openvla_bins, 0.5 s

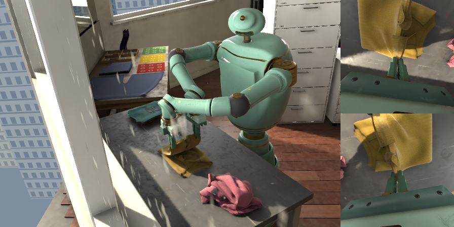R 127 103 1416, 9 88 47, -47 -38 80, 6. L 11 146 1356, 9 88 46, 47 37 -80, 4. Base. Camera 1676, -8 -88 -47

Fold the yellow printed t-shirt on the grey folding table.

128 128 128 128 128 128 15 128 128 128 128 128 128 0 128 172 128
